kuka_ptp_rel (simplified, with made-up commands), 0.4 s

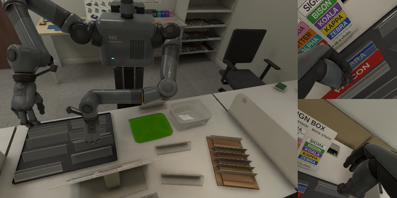R joints 17 128 -29 140 70 -31 64, 482 -325 327, 0 1 -100, 100 0 0, 40, tips 17 18 124, 26 74 124, 6 75 125, -13 40 66. L joints 57 7 -77 88 45 -88 100, 424 -179 104, -43 -11 -90, -89 -13 44, 0, tips 17 -42 123, 24 -55 124, 6 -53 125, -13 -52 120. Torso joints 699. Base. Camera 903 29 814, -73 10 -68, 7 100 7

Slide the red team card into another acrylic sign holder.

R: PTP_REL {A1 -0.18, A2 -0.29, A3 0.18, A4 -0.18, A5 0.03, A6 -0.18, A7 -0.15}
R: GRIP(39.8)
L: PTP_REL {A1 -1.19, A2 -0.41, A3 -4.19, A4 0.85, A5 -5.24, A6 1.69, A7 2.08}
